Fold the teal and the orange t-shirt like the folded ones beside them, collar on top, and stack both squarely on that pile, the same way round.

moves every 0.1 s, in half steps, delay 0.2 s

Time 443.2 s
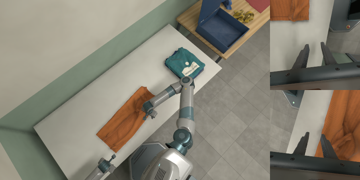C570 R528881324513599491418516555040e594796368 L441884225500600500584500446041e390802160

R450492505503518501500 L506500519501480497500
R437492505504522500500 L508498523501474497500
R426490507505526502500 L509498529501470497500
R413490504505532502500 L511500533501466497500
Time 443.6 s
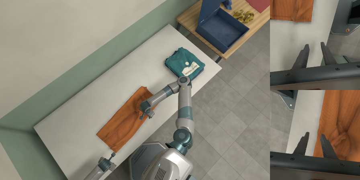C570 R522881325512599492423514562040e589797368 L442884228501600500588500453041e390803162

R404490505506536503500 L512500534501462497500
R395490501508538502500 L513500536501458497500
R392490498508540502497 L514500538501456497497
R388490496508540502497 L512500539501454497500
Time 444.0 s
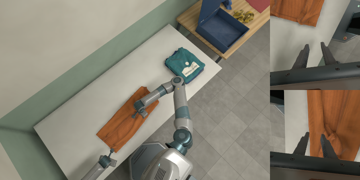C570 R510879326510599493433512573040e578799369 L443884233502600500595498469041e391806166

R387492494508542502500 L511500537501454497500
R389492490508542502500e395510487 L512502534502452495500
R390492488508542502500 L512502534502452495500
R393492484508542502500 L510502531503452496500
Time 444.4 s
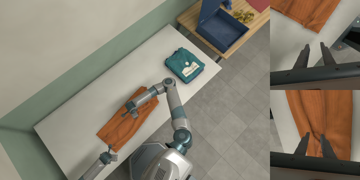C570 R492878326508600495451508587037e561803368 L445884239503600501600497493038e392809172

R395494480508542502500 L511502528501454497500e507516521
R398496476508542502500 L510502526501454497500
R399496474508542502500 L509502525501454497500
R401498470508542502500 L509502520500452496500
